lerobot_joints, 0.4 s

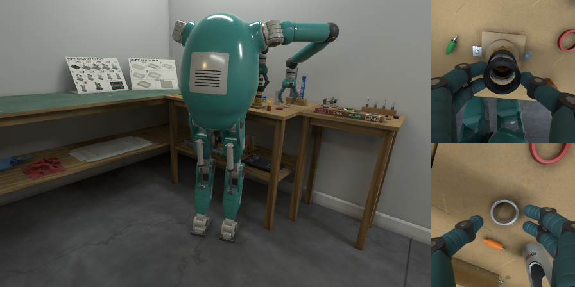R joints 81 79 -98 111 86 -59 -53, 392 -333 821, -1 -1 -100, -21 98 0, 50, tips 0 -34 145, 12 33 147, -12 33 147. L joints 94 6 -77 89 -98 88 -8, 309 -155 900, 2 1 -100, -33 -94 -1, 39, tips 0 28 145, 12 -27 147, -12 -28 147. Torso joints 483. Base. Camera -1320 -392 1074, 90 28 -32, 31 -95 3
{"right_j1.pos": 81.2, "right_j2.pos": 78.7, "right_j3.pos": -98.5, "right_j4.pos": 110.7, "right_j5.pos": 85.6, "right_j6.pos": -58.7, "right_j7.pos": -52.6, "right_grip.pos": 39, "right_thumb_x.pos": 0.0, "right_thumb_y.pos": -33.8, "right_thumb_z.pos": 145.4, "right_index_x.pos": 11.5, "right_index_y.pos": 33.0, "right_index_z.pos": 146.6, "right_middle_x.pos": -11.5, "right_middle_y.pos": 32.9, "right_middle_z.pos": 146.8, "left_j1.pos": 93.9, "left_j2.pos": 6.0, "left_j3.pos": -76.6, "left_j4.pos": 89.0, "left_j5.pos": -98.3, "left_j6.pos": 87.8, "left_j7.pos": -8.1, "left_grip.pos": 31, "left_thumb_x.pos": 0.0, "left_thumb_y.pos": 28.4, "left_thumb_z.pos": 145.4, "left_index_x.pos": 11.5, "left_index_y.pos": -27.3, "left_index_z.pos": 146.5, "left_middle_x.pos": -11.5, "left_middle_y.pos": -27.8, "left_middle_z.pos": 146.6, "t1.pos": 482.5, "forward.pos": 0.0, "left.pos": 0.0, "turn_left.pos": 0.0}

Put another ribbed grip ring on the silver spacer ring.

{"right_j1.pos": 81.2, "right_j2.pos": 78.7, "right_j3.pos": -98.5, "right_j4.pos": 110.7, "right_j5.pos": 85.6, "right_j6.pos": -58.8, "right_j7.pos": -52.6, "right_grip.pos": 40, "right_thumb_x.pos": 0.0, "right_thumb_y.pos": -33.8, "right_thumb_z.pos": 145.5, "right_index_x.pos": 11.5, "right_index_y.pos": 33.3, "right_index_z.pos": 146.7, "right_middle_x.pos": -11.5, "right_middle_y.pos": 32.9, "right_middle_z.pos": 146.9, "left_j1.pos": 93.2, "left_j2.pos": 6.1, "left_j3.pos": -77.1, "left_j4.pos": 89.0, "left_j5.pos": -98.8, "left_j6.pos": 87.2, "left_j7.pos": -8.3, "left_grip.pos": 19, "left_thumb_x.pos": 0.0, "left_thumb_y.pos": 19.4, "left_thumb_z.pos": 143.3, "left_index_x.pos": 11.5, "left_index_y.pos": -20.9, "left_index_z.pos": 145.4, "left_middle_x.pos": -11.5, "left_middle_y.pos": -20.4, "left_middle_z.pos": 145.7, "t1.pos": 482.6, "forward.pos": 0.0, "left.pos": 0.0, "turn_left.pos": 0.0}
